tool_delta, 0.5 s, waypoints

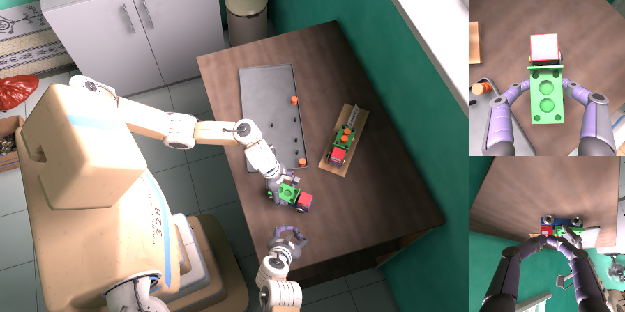R 95 1144 306, 29 71 64, -91 0 42, 0, tips 0 -8 145, 0 6 146. L 95 1208 440, 38 91 -18, -44 1 -90, 45, tips 0 30 145, 0 -32 146. Base. Camera 1257, -6 90 43, 100 6 0

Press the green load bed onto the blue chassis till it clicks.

R500500500t500503499i500496499 L497500505500500500485t500467487i500546478 B500500500
